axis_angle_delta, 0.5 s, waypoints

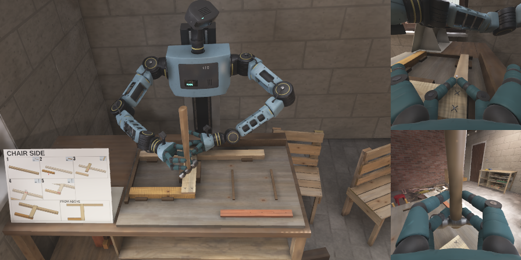R 672 -39 202, 60 80 0, 80 -60 0, 16, tips 19 -16 130, 19 16 131, -19 17 130, -19 -17 130. L 456 -66 92, 16 -98 -11, -99 -16 0, 112, tips 19 91 116, 19 -91 117, -19 -6 131, -19 10 131. Base. Camera 1608 74 1083, -79 -6 -61, -3 100 -6

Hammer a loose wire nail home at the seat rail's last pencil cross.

right position: 0.0 0.0 0.1; gripper: 0.1; thumb: 0.0 2.5 -1.3; index: -0.1 -3.7 -2.3; middle: -0.1 -3.6 -2.3; ring: -0.1 3.7 -2.4
left position: 0.1 -0.3 1.2; thumb: 0.0 0.0 0.0; index: 0.0 0.1 0.0; middle: 0.0 0.2 -0.1; ring: 0.0 -0.2 -0.1
base: 0.0 0.0 0.0
